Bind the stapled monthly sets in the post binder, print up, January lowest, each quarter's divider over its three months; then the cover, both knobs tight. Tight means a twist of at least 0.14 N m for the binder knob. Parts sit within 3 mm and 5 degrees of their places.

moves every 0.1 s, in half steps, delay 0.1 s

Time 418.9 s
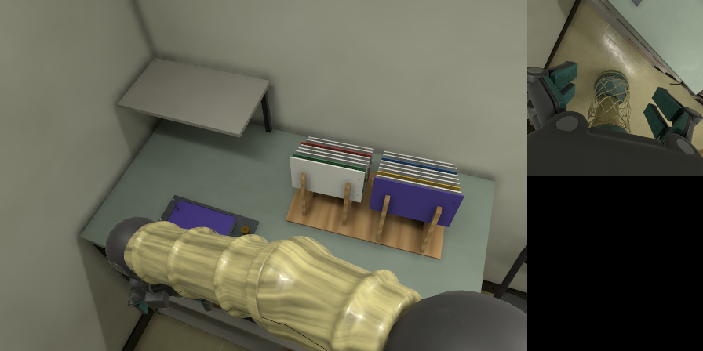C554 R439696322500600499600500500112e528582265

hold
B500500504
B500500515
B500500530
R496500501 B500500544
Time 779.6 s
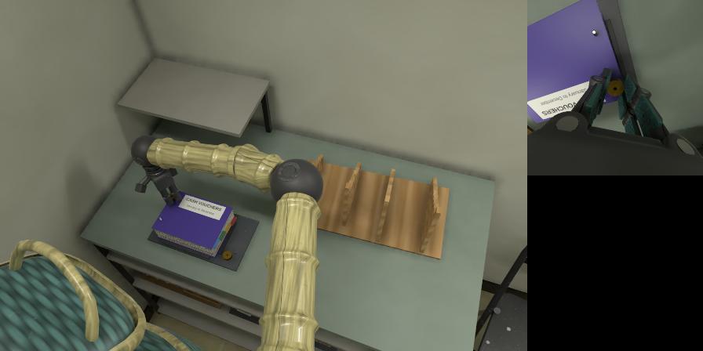C554 R396776439500600501465499594023e499691382

R502500500500602500500e496494501
R502500500500602500500
R502500500500600500500e498488498
R502500500500600500500e500492498
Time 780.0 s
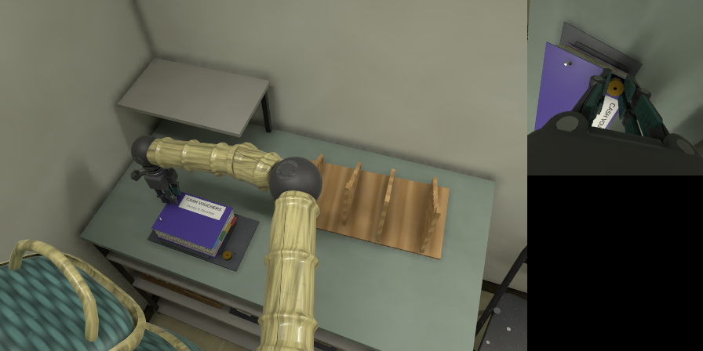C554 R396776439500600501541499591023e499688382

R502500498500600502500e498490500
R502500498500600502500e498488500
R502500498500600500500
R502500500500600500500e496486499
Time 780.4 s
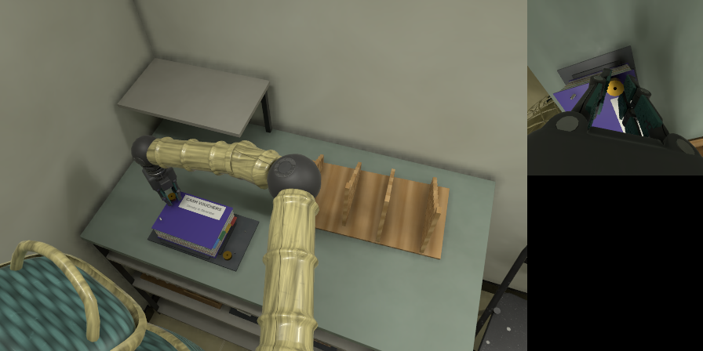C554 R396776439500600501596500529023e498685382

R500500500500600500500e496490499
R502500500500602502500e492488501
R502500500500602502500e496482499
R500498500500600502500e496484499
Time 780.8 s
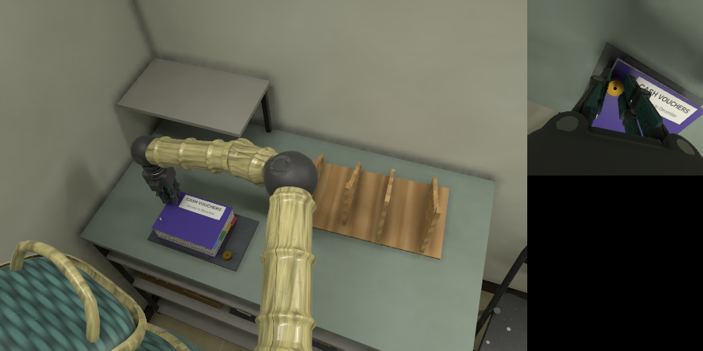C554 R396776439501600500593500462023e496683382

R500498500500600502500e494484499
R500498500500600502500e494484499
R500498500502600502500e492482499
R500498500502574500500
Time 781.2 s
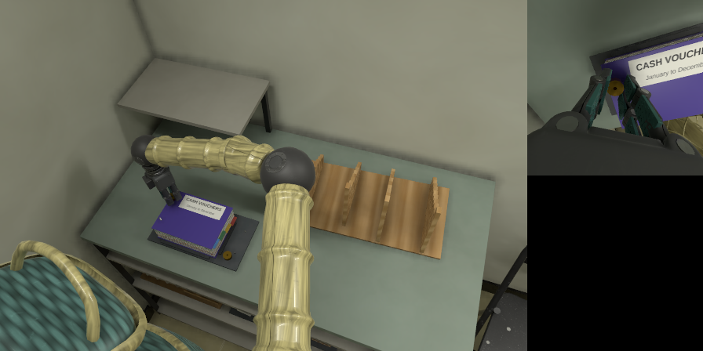C554 R396776439501600500541500409023e495679382

R500498500502532500500
R500498500500508500500
hold
R500498500502500500515
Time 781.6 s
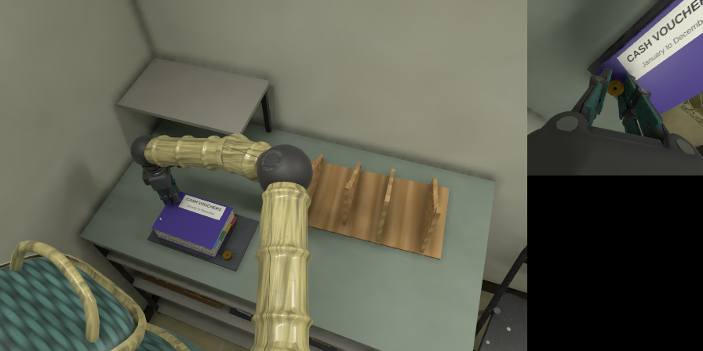C554 R396776439501600500517500402023e494678382

hold
hold
hold
hold
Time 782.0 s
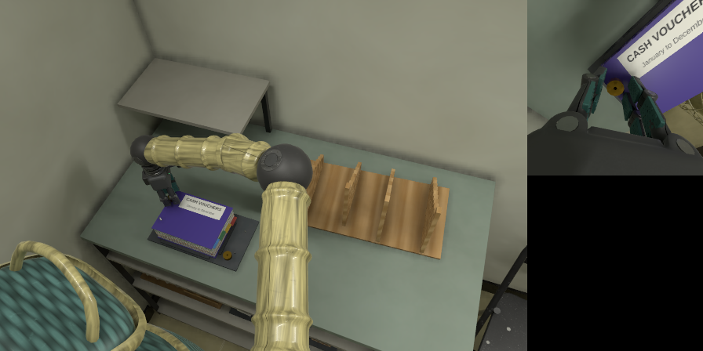C554 R396776439501600501518500402038e494678382

R500500498498472500500e523544502
R500502498498430500500e537586504
R502504502500406500500e527566501
R502502502500398498500e508530501
